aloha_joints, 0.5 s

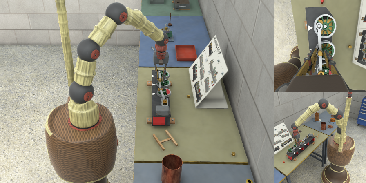R joints -34 18 25 91 0 46 -47, 516 330 140, 0 0 -100, 99 -16 0, 28. Torso joints 234. Base. Camera 135 -1421 1345, 11 80 -59, 99 -14 -1
[-0.594, 0.314, 0.428, 1.583, 0.006, 0.808, -0.820, 0.21, 0.234, 0.000, 0.000, 0.000]

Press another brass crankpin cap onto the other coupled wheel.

[-0.564, 0.303, 0.390, 1.548, 0.014, 0.882, -0.993, 0.21, 0.234, 0.000, 0.000, 0.000]
